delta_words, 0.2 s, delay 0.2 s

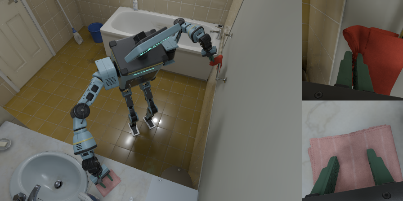R -274 1220 205, 36 87 -35, -69 0 -72, 46. L 513 994 1099, 49 85 -17, 81 -52 -27, 4. Camera 2039, 0 82 57, 100 0 0

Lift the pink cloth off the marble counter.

R down 4 tipaway 0 close 17 L near 1 tipaway 0 open 30
